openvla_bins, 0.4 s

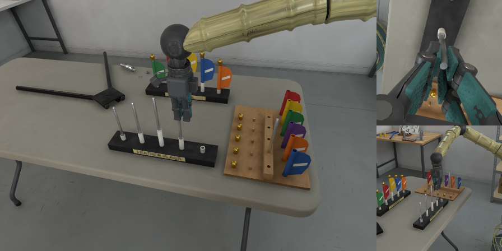R -17 -36 737, 4 75 66, 25 -65 72, 9. Camera 1394, -5 -75 -66

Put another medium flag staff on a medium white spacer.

127 122 123 128 128 128 65
